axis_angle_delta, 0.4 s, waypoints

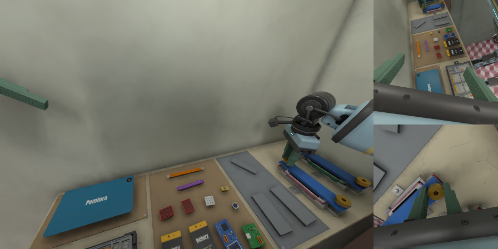R 542 -411 47, 0 0 -100, 94 -34 0, 28. L 404 227 298, 8 -81 -58, -95 12 -29, 110. Base. Camera 224 -9 393, 87 -9 -49, -10 -100 0

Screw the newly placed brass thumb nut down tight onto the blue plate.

right position: -0.2 -0.1 0.1; rotation: -0.01 -0.01 -1.00 51.1; gripper: 1.9
left position: -0.1 0.0 0.0
base: 0.0 0.0 0.0
